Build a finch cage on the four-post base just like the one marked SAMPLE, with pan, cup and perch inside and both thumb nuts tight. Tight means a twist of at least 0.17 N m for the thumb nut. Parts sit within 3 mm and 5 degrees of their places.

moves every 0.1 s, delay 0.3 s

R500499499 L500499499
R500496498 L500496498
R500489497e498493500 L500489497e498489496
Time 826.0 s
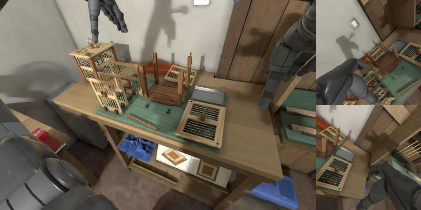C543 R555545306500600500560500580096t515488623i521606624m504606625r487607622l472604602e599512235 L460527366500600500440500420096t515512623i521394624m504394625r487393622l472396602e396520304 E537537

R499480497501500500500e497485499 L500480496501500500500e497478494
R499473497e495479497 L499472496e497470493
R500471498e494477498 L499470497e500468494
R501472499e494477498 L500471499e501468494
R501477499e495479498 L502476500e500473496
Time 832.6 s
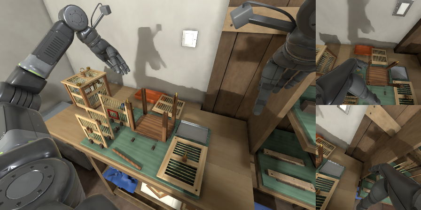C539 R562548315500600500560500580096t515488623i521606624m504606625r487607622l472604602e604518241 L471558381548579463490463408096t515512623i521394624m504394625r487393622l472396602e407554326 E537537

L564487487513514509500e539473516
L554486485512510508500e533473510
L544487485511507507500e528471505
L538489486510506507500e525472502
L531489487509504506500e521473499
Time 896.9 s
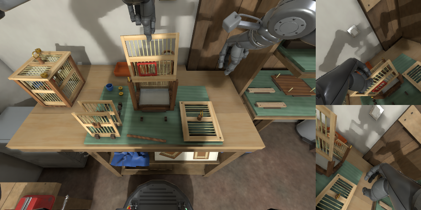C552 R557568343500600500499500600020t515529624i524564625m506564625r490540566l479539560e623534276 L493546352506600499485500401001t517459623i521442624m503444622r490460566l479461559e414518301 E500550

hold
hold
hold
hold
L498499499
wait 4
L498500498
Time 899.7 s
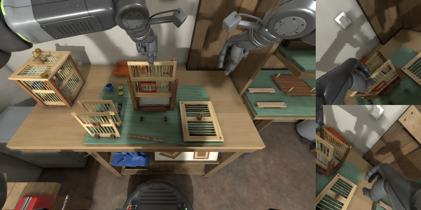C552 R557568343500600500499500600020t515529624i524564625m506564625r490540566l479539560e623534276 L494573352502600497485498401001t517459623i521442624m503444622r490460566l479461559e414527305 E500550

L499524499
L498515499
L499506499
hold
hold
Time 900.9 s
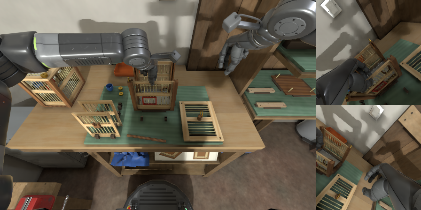C552 R557569343500600500499500600020t515529624i524564625m506564625r490540566l479539560e623534276 L494592352502600497485498401003t517460624i521441624m503443622r490460566l479461559e413538307 E500550

L499484499t499508500i501496501m502496502
L499492498i502498501m502496502
Lt499504501m502497502
Lt499502501
hold
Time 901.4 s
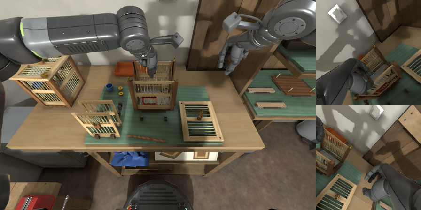C552 R557569343500600500499500600020t515529624i524564625m506564625r490540566l479539560e623534276 L494581353502600497485498401013t516466624i522437624m504439623r490460566l479461559e413533306 E500550

L498498500t500503500i500497500m501497500
L490494504500501500500t500509500i500491501m501491500e494495496
L480490510500503499500t500514500i500486501m500486500
L466492517500505498500t500512500i500488500m500488500
L456496522500507498500
L452499525499507497500
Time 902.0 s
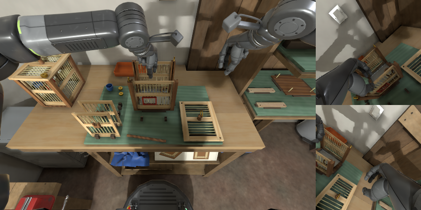C552 R557569343500600500499500600020t515529624i524564625m506564625r490540566l479539560e623534276 L492579354502600497484498401031t515476625i523430626m506430625r490460566l479461559e410532304 E500550

L451499526499508497500
L452500526500508497500e477511486
L453499526501508497500e481508487
L452499526500507498500
L452498525500507498500
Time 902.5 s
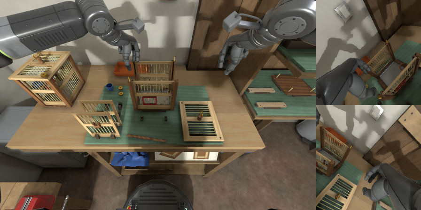C552 R557568343500600500499500600020t515529624i524564625m506564625r490540566l479539560e623534276 L472578365505600496473497404050t515485625i523421625m506421625r490460566l479461559e398537298 E500550

L453499525500508498500
L454501525500508498500
L455507524500507498500
L459515522500507498500
L470527516501505498500
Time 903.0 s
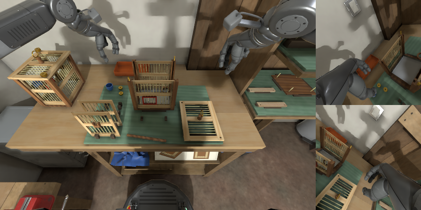C552 R557568343500600500499500600020t515529624i524564625m506564625r490540566l479539560e623534276 L447577379509599494460498408050t515485625i523421625m506421625r490460566l479461559e391542294 E500550

L481536510501503499500e504517504
L490542504e501517501
L497543501e501518501
L499545499e501522501
L500544499e502521500
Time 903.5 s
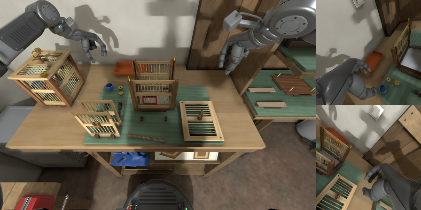C552 R557568343500600500499500600020t515529624i524564625m506564625r490540566l479539560e623534275 L429589389512599493451500413050t515485625i523421625m506421625r490460566l479461559e394550297 E500550

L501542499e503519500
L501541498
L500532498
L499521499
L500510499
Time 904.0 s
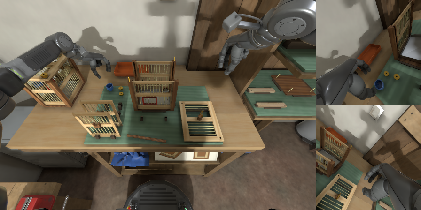C552 R557568343500600500499500600020t515529624i524564625m506564625r490540566l479539560e623534275 L428612390512599493450500413050t515485625i523421625m506421625r490460566l479461559e394560297 E500550

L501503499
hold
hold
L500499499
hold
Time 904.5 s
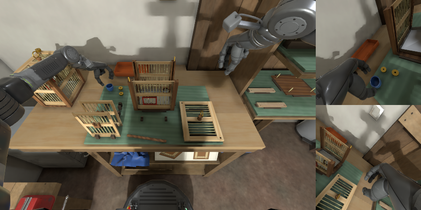C552 R557568343500600500499500600020t515529624i524564625m506564625r490540566l479539560e623534275 L428623389512599493450500413050t515485625i523421625m506421625r490460566l479461559e396566297 E500550

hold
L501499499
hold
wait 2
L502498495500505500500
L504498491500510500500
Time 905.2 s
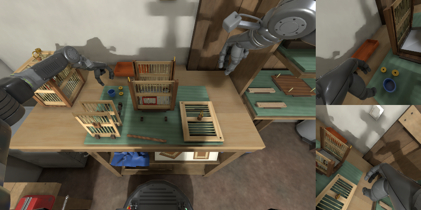C552 R557568343500600500499500600020t515529624i524564625m506564625r490540566l479539560e623534275 L429623389512599493450500413050t515485625i523421625m506421625r490460566l479461559e396566297 E500550

L505499488500514500500
L506499486500517500500
L507498485500519500500
L508498484500519500500
L507499485499518500500
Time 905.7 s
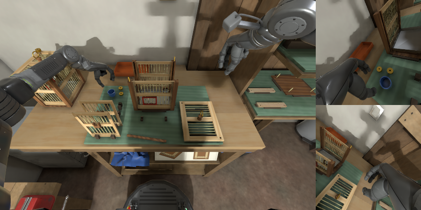C552 R557568343500600500499500600020t515529624i524564625m506564625r490540566l479539560e623534275 L431623385510599491435500424050t515485625i523421625m506421625r490460566l479461559e396567297 E500550

L506499486499516500500
L505499489500512500500
L504499492500509500500
hold
hold
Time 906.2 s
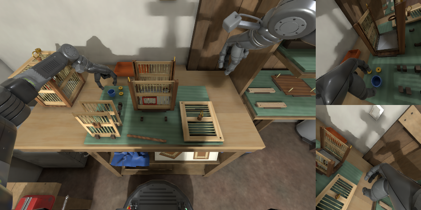C552 R557568343500600500499500600020t515529624i524564625m506564625r490540566l479539560e623534275 L433623379507599488416500445050t515485625i523421625m506421625r490460566l479461559e397568298 E500550

L500498499500500500500
hold
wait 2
L500507499e502500501
L500515498
L500519498
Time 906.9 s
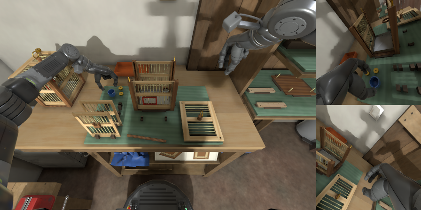C552 R557568343500600500499500600020t515529624i524564625m506564625r490540566l479539560e623534275 L434623377507599488413500450050t515485625i523421625m506421625r490460566l479461559e398568298 E500550

L500518499
L500515500
L500512499
L500506499
hold
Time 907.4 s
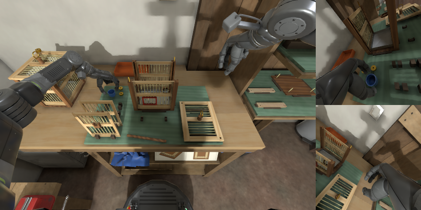C552 R557569343500600500499500600020t515529624i524564625m506564625r490540566l479539560e623534276 L434631377507599488413500450050t515485625i523421625m506421625r490460566l479461559e400571298 E500550

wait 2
Lt501492500i498502501m498502501
Li499502501
Lt501492500m498502501
Lt501492500i500502501m499503501
Lt501492500i500503501
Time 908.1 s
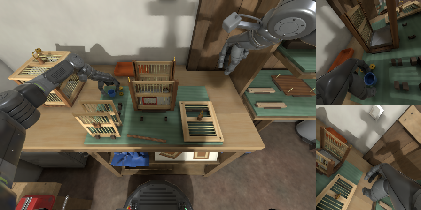C552 R557569343500600500499500600020t515529624i524564625m506564625r490540566l479539560e623534275 L434634377507599488413500450048t515484625i523421626m506421625r490460566l479461559e401573299 E500550

Lt501492499i500504500m500503500
Lt501490499i499506500m500504500
Lt500490499
Lt500490498
Lt499490498
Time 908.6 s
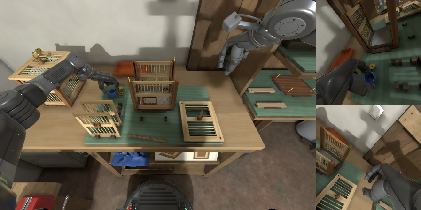C552 R557569343500600500499500600020t515529624i524564625m506564625r490540566l479539560e623534276 L434634377507599488413500450035t517474625i522423627m504425627r490460566l479461559e401572299 E500550

Lt498490498
Lt498490498
L500497499
L500485499
L500470499
